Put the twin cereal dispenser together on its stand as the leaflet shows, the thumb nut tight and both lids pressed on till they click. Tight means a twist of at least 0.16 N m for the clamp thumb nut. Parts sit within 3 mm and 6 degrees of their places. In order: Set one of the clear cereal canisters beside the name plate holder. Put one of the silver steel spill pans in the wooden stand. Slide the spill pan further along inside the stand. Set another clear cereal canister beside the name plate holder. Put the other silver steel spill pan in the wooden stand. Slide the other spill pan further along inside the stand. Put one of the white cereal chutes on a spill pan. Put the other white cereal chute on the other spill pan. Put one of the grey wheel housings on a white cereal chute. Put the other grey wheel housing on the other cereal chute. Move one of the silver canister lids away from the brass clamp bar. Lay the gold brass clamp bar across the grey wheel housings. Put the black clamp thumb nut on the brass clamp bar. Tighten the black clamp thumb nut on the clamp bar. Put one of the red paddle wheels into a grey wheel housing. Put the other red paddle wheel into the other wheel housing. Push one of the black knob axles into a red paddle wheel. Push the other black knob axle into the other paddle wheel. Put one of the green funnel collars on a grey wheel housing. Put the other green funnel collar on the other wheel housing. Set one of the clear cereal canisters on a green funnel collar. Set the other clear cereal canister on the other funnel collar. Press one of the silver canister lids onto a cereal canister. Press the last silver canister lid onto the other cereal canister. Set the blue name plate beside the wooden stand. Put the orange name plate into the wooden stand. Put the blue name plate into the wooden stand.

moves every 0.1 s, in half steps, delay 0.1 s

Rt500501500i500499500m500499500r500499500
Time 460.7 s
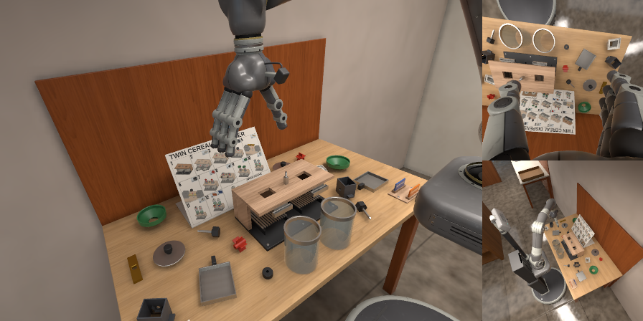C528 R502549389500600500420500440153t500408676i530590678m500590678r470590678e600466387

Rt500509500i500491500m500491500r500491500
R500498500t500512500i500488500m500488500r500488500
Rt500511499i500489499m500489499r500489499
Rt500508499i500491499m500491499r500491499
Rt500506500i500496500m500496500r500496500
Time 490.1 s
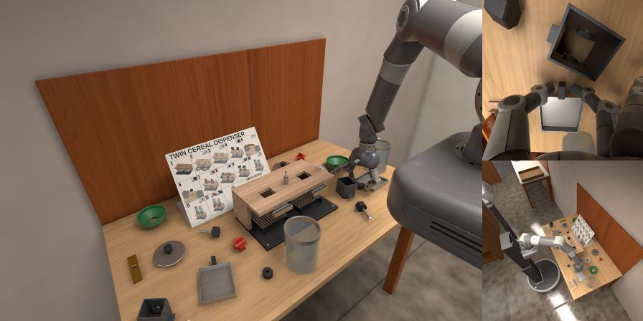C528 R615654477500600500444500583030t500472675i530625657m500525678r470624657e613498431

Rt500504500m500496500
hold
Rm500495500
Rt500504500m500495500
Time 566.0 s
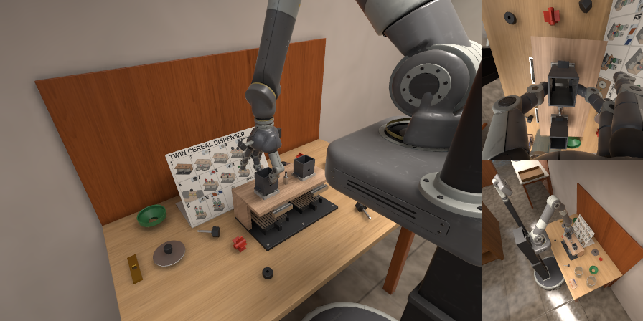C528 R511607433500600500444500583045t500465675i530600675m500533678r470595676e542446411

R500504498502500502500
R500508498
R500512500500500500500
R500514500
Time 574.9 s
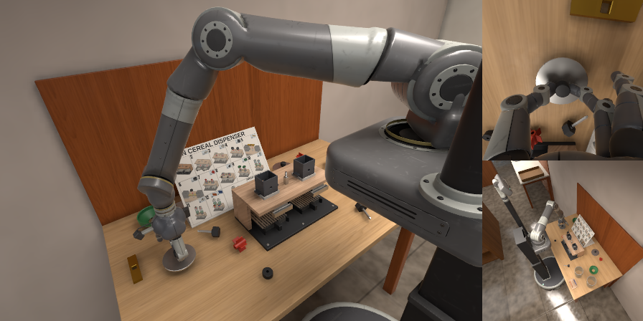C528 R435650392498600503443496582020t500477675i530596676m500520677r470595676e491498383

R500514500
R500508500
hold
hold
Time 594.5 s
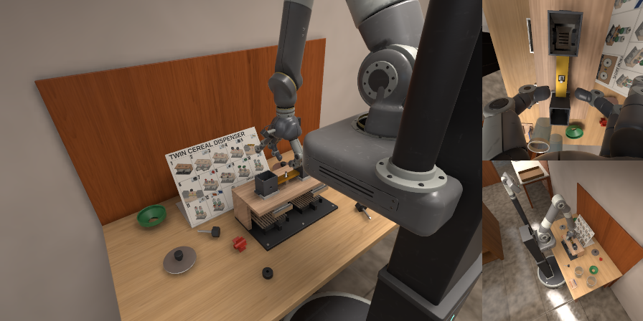C528 R529603446500600499445501583046t500465662i530623659m500534665r470621660e548440424

Rt500453512i500473515m500550510r500473515
Rt500462502i500483508
Rm500515498
Rt500491497i500497500r500498500
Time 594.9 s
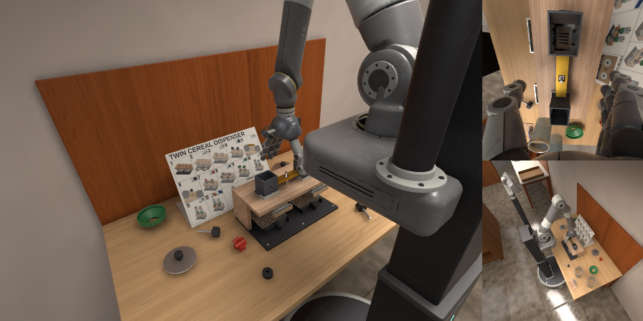C528 R529603446500600499445501583146t500417679i530593678m500586679r470592678e548440425

Ri500499500
R500496500t500502499i500495500m500497500r500496500
R500486500t500511500i500488500m500489500r500488500
R500476500t500511500i500488500m500489500r500488500
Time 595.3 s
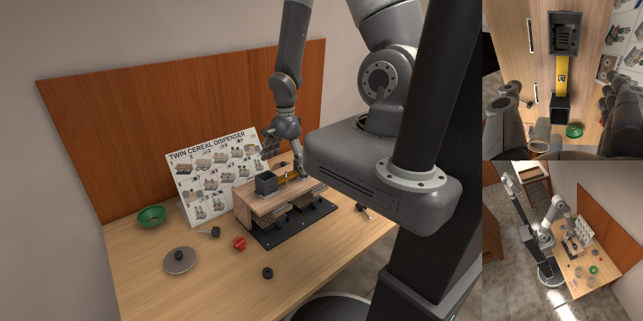C528 R529603446500600499445501583153t500409676i530589678m500589678r470589678e548440424

R500482500t500510499i500489499m500490499r500489499
R500494500t500508499i500489499m500490499r500489499
Rt500506500i500488500m500489500r500489500
Rt500506500i500487500m500488500r500488500
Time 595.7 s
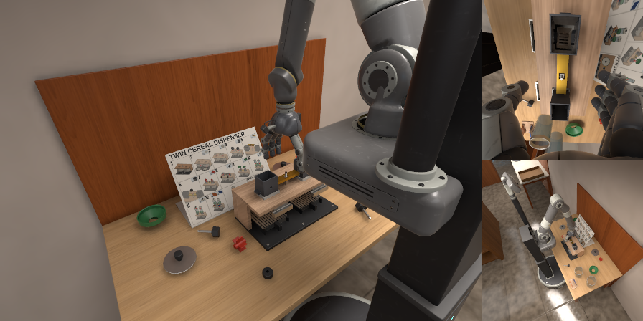C528 R529600446500600499445501583126t500423676i530571678m500572678r470571678e550437422

Rt500507500i500487500m500488500r500487500
Rt500508499i500488500m500488500r500488500 B499500500
Rt500509499i500487500m500488500r500488500 B491500500
Rt500509499i500487500m500488500r500488500 B476500500
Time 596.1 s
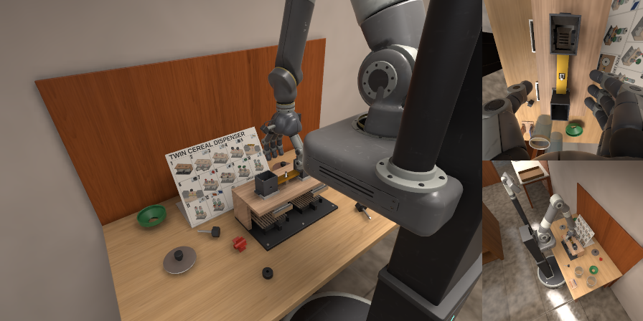C528 R529600446500600499445501583106t500430676i530557678m500559678r470558678e550437421

Rt500510500i500488500m500488500r500488500 B461500500
Rt500511500i500488500m500488500r500488500 B453500500
R502498498t500511500i500488500m500488500r500488500 B454500500
Rt500511500i500489500m500488500r500488500 B462500500
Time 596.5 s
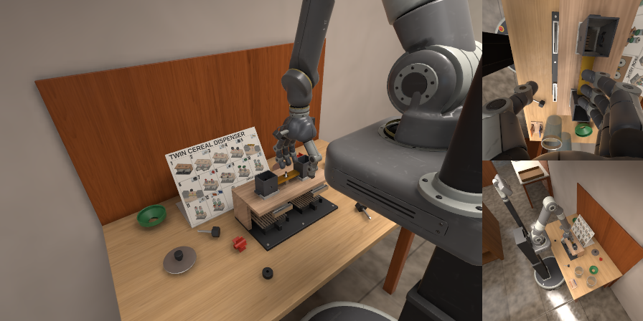C528 R539600431500600499445501583078t500442676i530541678m500543678r470542678e559437409

Rt500512500i500495500m500495500r500495500 B475500500
Rt500512500i500496500m500495500r500495500
Rt500512500m500496500r500497500
Rt500512500
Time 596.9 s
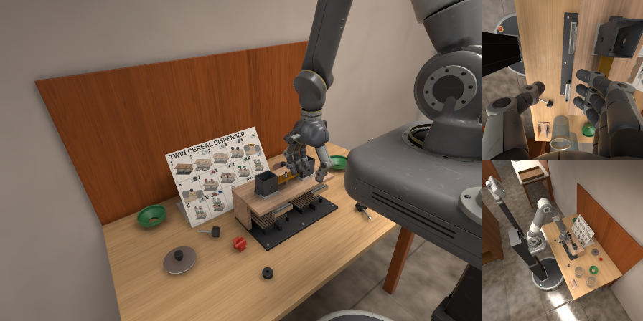C528 R544600423500600499445501583056t500455676i530533678m500535678r470534678e565437399

Rt500503500i500497500r500498500
Rt500501500i500500501r500499500
Rt500502500i500499500m500499500
Rt500512498i500495499m500494499r500495499
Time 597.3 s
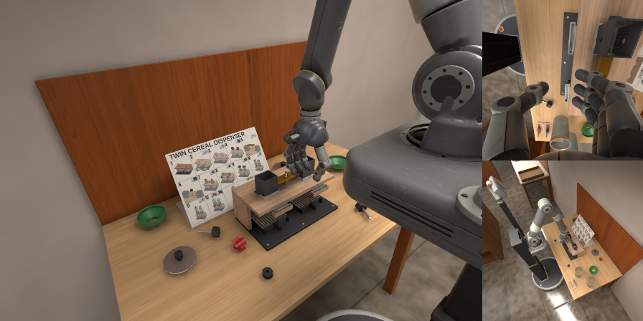C528 R544600424500600499445501583047t500461676i530531678m500532678r470531678e565437400

Rt500505500i500501500m500499500r500501500
Rt500502500i500502500m500501500r500501500
hold
R496494498
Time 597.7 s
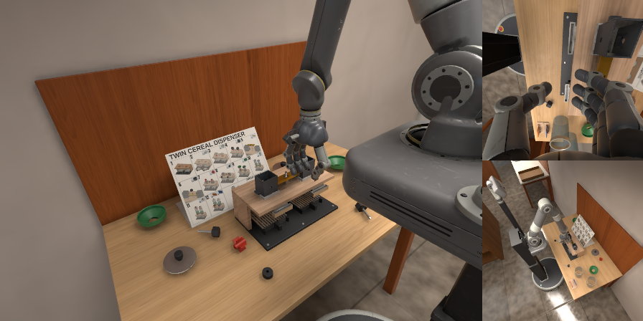C528 R544600424500600499445501583040t500467675i530531678m500530678r470531678e565437400

R483476491
R464462481500498500500
R434466462500496500500
R409478444500496500500
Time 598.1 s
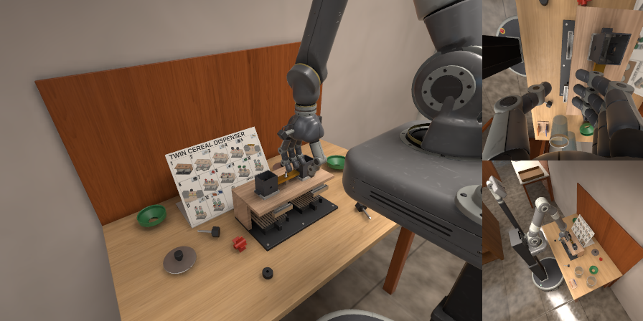C528 R538594421500600499444501583041t500467675i530532678m500531678r470531678e565435395

R402492432500496500500
R409508424500496500500
R424528412500496500500
R440544405
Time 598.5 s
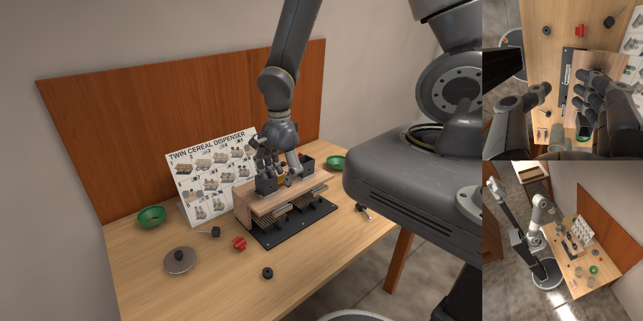C528 R520593408501600500442501581041t500467675i530532678m500531678r470531678e555435386

R456558405500496502500
R468570408
R479586422498496502500
R484600437500496502500
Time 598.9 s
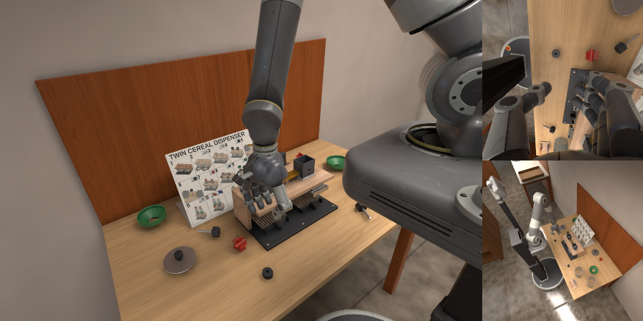C528 R509606387501600500440501580041t500467675i530532678m500531678r470531678e536442379

R488610457500496502500
R493616470500496502500
R497616486500496502500
R500604496
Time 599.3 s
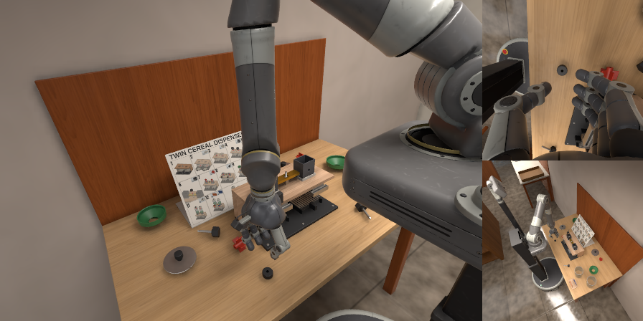C528 R506630376501600500437501578041t500467675i530532678m500531678r470531678e513462373

R502578500
R502550502
R500522502500498502500
R502506502
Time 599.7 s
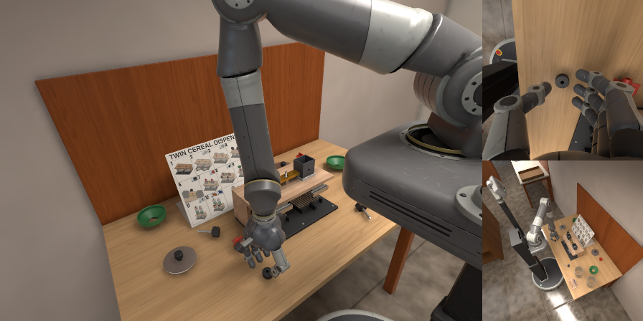C528 R506648375501600500436500577041t500467675i530532678m500531678r470531678e503480374

hold
hold
R500514500
R500530498
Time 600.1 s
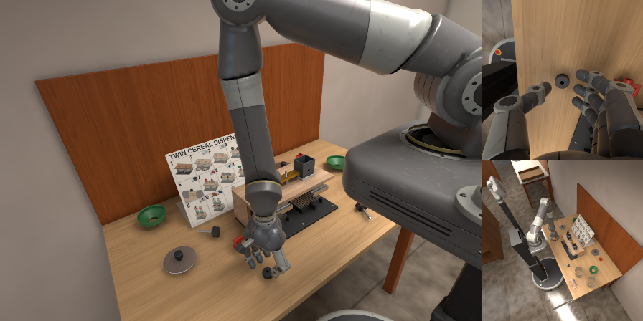C528 R506649375500600500436500577041t500467675i530532678m500531678r470531678e502481374

R500534498
R502528500
R500516500
hold
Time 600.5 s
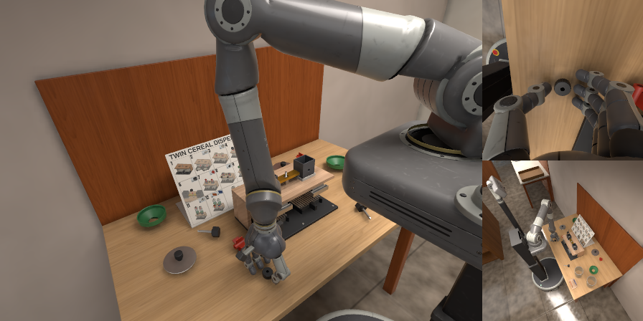C528 R506656375501600500436500577041t500467675i530532678m500531678r470531678e500487374

hold
hold
Rt500504500i500495500m500495500r500496500
hold
Rt500504500i500495500m500495500r500496500
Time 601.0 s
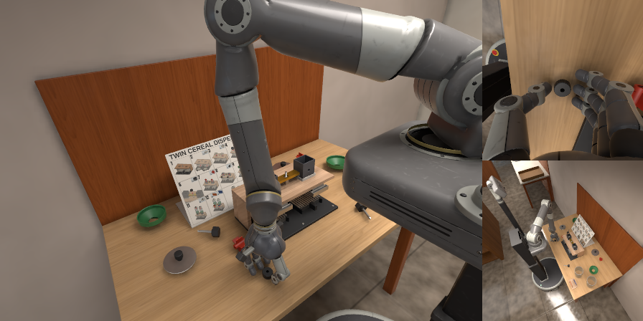C528 R506656375500600500436500577038t500468675i530530678m500529678r470530678e499488374

Rt500504500i500495500m500495500r500496500
Rt500504500i500495500m500495500r500496500
Rt500504500i500495500m500495500r500496500
Rt500499500i500495500m500501500r500496500
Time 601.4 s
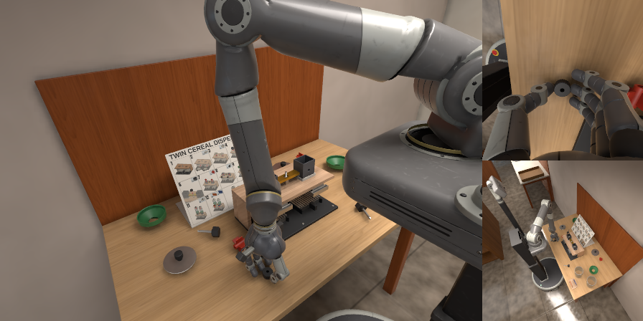C528 R506656375500600500436500577029t500472675i530524678m500524678r470525678e499488374

Ri500495500r500496500
Ri500495500m500500499r500496500
Ri500495500r500496500
Ri500495500r500496500
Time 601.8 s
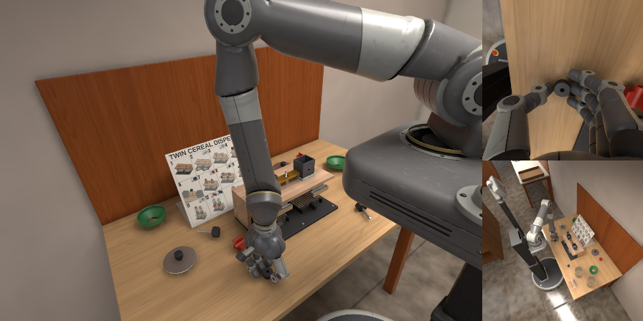C528 R506656375500600500436500577031t500471676i530518678m500525678r470520678e499488374

Ri500495500r500496500
Ri500495500m500501500r500496500
Ri500495500r500496500
Ri500495500r500496500
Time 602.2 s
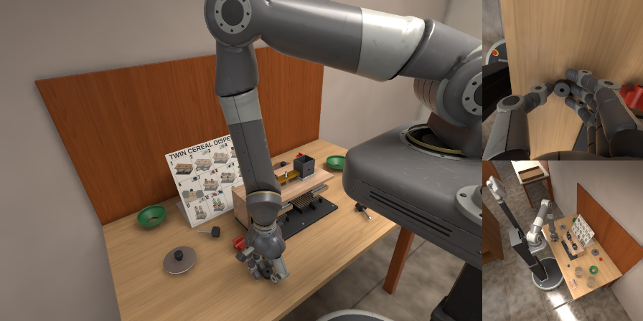C528 R506656375500600500436500577031t500471676i530512678m500525678r470516678e499488374

Ri500495500r500496500
Rr500496500
Rr500496500
Rr500496500
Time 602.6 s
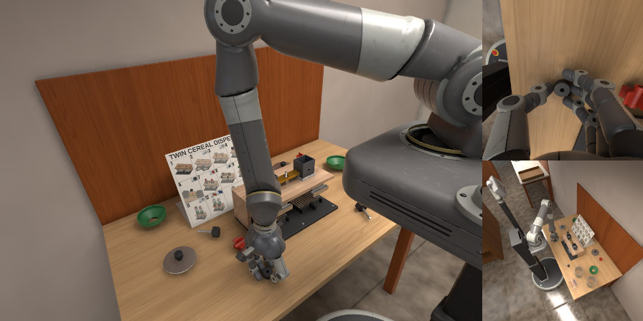C528 R506656375500600500436500577031t500471676i530507678m500525678r470511678e499488374

Rt500502500i500498500m500499500r500499500
Rt500510497i500495498m500495499r500497498
Rt500504500i500501500m500496500r500498500
Rt500501500i500499500m500499500r500500501
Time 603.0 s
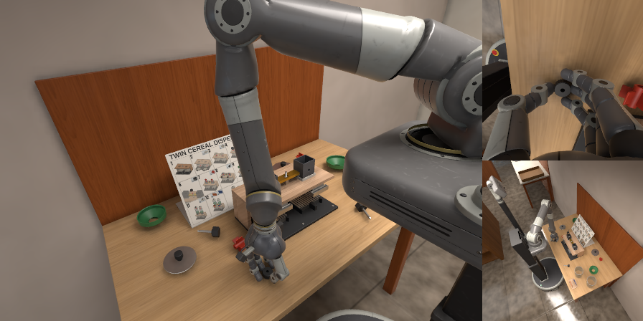C528 R506656375500600500436500577028t500474675i530504677m500525678r470508677e499488374

Rt500505499i500497499m500495499r500498500
Rt500514495i500492497m500491497r500494497
Rt500517494i500491496m500490497r500492496
R500486500500496500500t500514494i500494497m500489496
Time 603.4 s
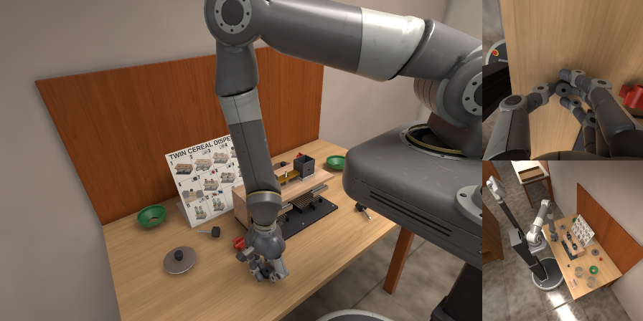C528 R506656375500600500436500577026t500477674i530500676m500526678r470504676e499488374

R500462502500488500500t500513495i500496498m500484495r500495498
R500442504500472500500m500482495
R503430508500454500500t500510497i500498500r500498500
R505426516500442500500
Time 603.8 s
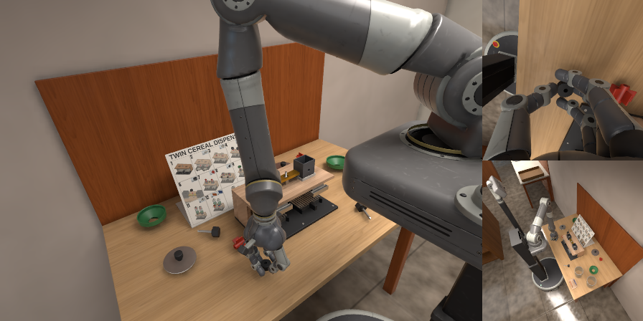C528 R506648375500600500428500569025t500480673i530495674m500528679r470499674e502480373

R508430525500438498500
R511434535500436498500t500511496i500499500m500481494r500499500
R514438541500436500500
R516442545500436500500
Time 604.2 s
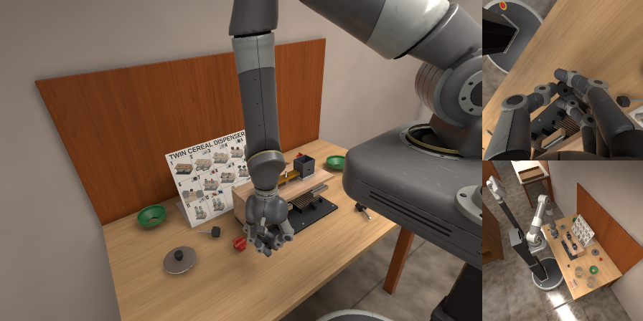C528 R508631382500600500403500523025t500479674i530494674m500528679r470498674e512465376

R518444551500436498500
R519448555500438498500
R519454559500442500500
R519456559500444500500e578470563
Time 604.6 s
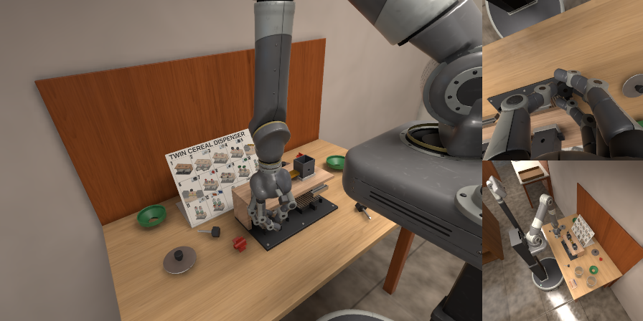C528 R512619393500600501404500474025t500479674i530493674m500528679r470497674e527453388

R521458556500444498500e575474552
R521460558500444498500e574478546
R519464559498446500500e576482544
R519464559498448500500e580486543
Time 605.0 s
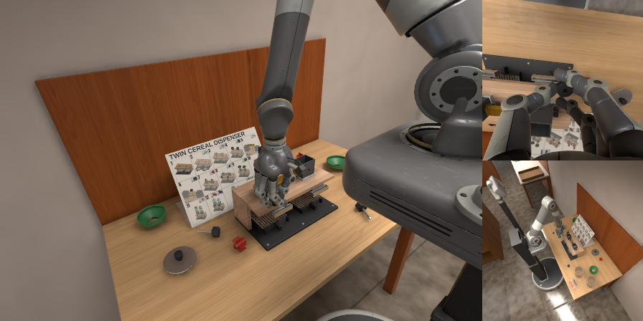C528 R516610404500600501420501440025t500479674i530493674m500528679r470497674e544446400

R521462558500446500500e582488539
R521460560500442500500t500511497m500480494
R522460562500440498500
R522462566500438498500
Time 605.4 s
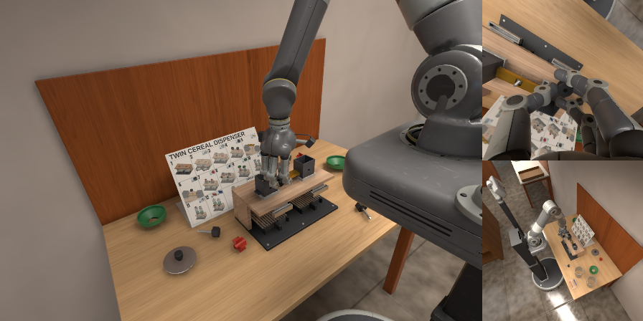C528 R521600419500600500457500410025t500479674i530493674m500528679r470497674e563443408

R522464566500438500500
R522468562500436500500
R521474558500436500500
R519484555500436500500
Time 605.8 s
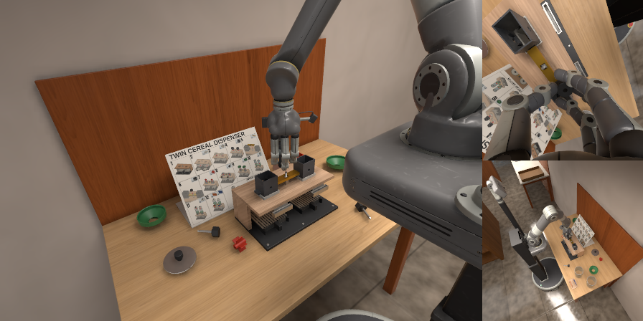C528 R526593433500600500505500400025t500479675i530493674m500527679r470497674e578443413

R516494549500436500500e545520528
R514508543500436500500t500512495m500479493r500499500e537528535
R511526531502442500500e521532538
R503548516502452500500e501538540
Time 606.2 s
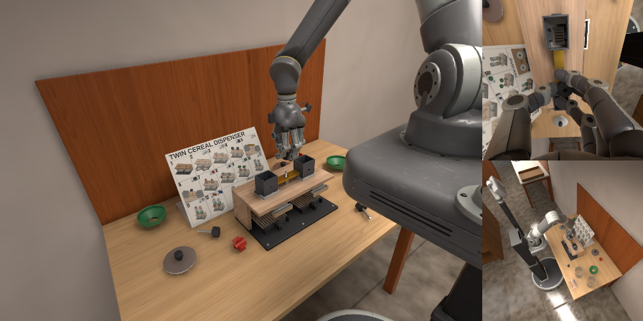C528 R529592443500600500546500411025t500479675i530493674m500527679r470497674e588447419

R501558506500466500500e485538537
R500554502e480532528
R500538500e483520518
R500516498502500500500e491508507
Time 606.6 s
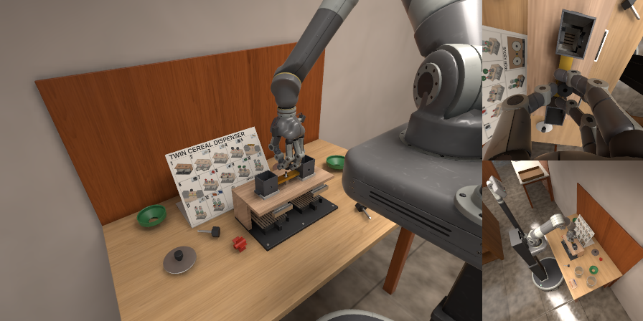C528 R530605445500600500567500426025t500479675i530493674m500527679r470496674e587455428

R500502498
hold
hold
hold
R498502504
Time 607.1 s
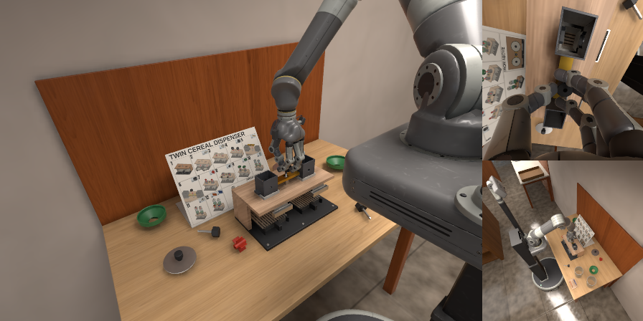C528 R530606445500600501567500426025t500479675i530493674m500527679r470496674e586457428

R495504508
R497508508
R498510504
R500512500
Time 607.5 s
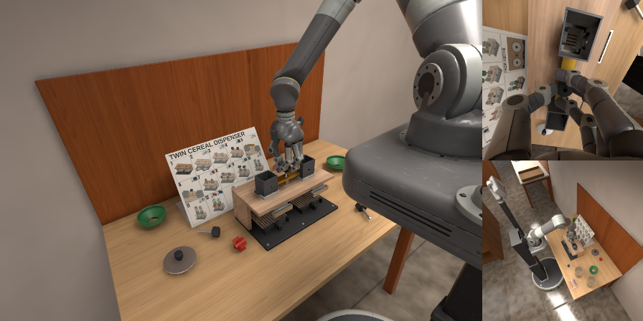C528 R529607446500600500567500426025t500479675i530493674m500527679r470496674e585458429

R500514498
R500518500t500511497
R500522500498500498500
R500520498t500516494m500484497
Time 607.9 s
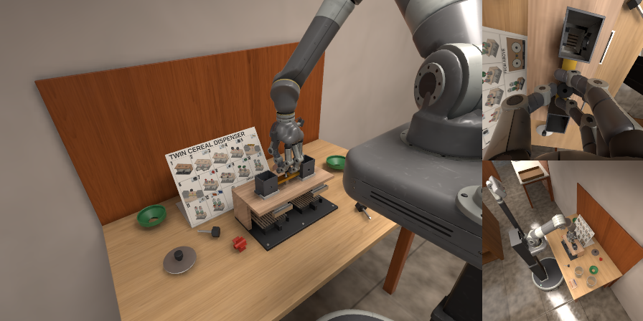C528 R529608447500600500567500426025t500479675i530493674m500527678r470496674e585459430

R498510500
hold
Rm500481495r500499500
R502498500502506502500
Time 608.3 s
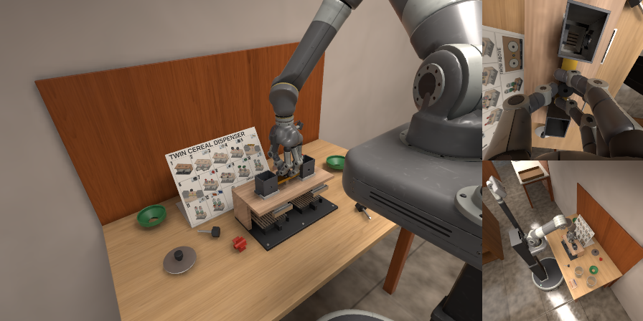C528 R529611446501600500567499426025t500480675i530493674m500529679r470496674e583461432

R502498498502528502500
R504498498500554500500
R504500498500580500500
R504500496502598500500
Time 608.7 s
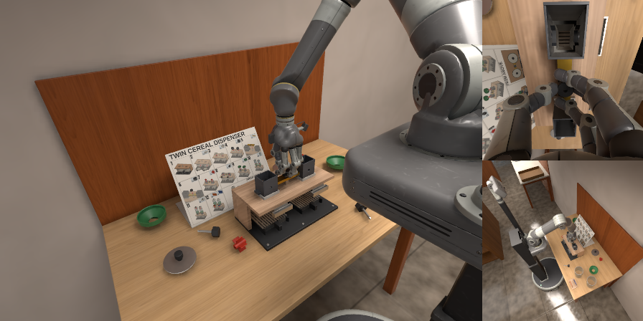C528 R529611446501600500550499413025t500480675i530493674m500528679r470495674e582460431

R504498496502602500500
R502498496500604500500
R502500496500606500500
R500500496502608500500
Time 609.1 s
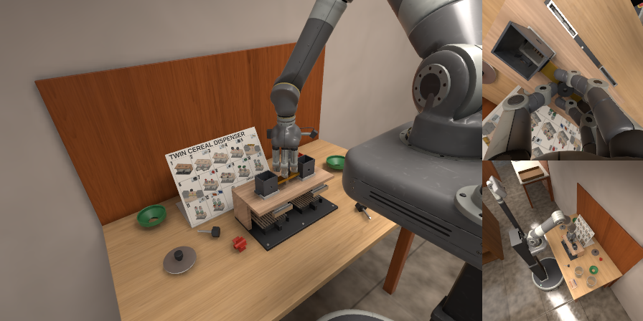C528 R530611446501600500466500406025t500480675i530493674m500528679r470495674e576457427

R499498494502610500500
R497498494502610500500
R498500496502610500500
R496500496502610500500
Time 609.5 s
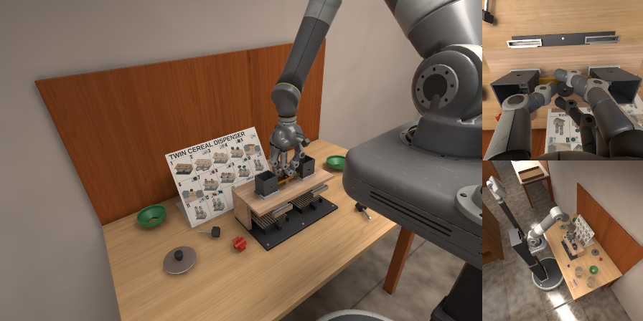C528 R531611446501600500407501463025t500479675i530493674m500528679r470495674e569454423

R496498496500608500500
R496500498500608500500
R494500499502610500500
R494498501502610498500
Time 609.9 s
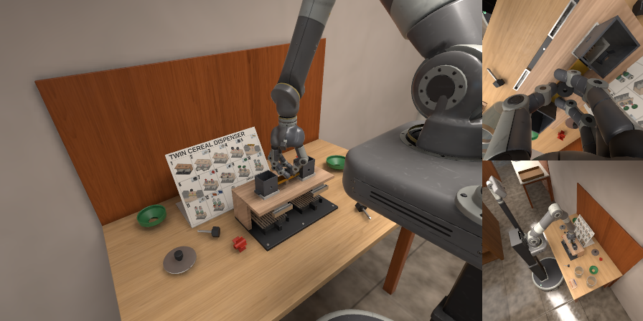C528 R531611445500600500410500544025t500479675i530493674m500528679r470495674e562452418

R494500501500608498500
R494500503500610500500
R496500502502610500500
R496500504502610500500
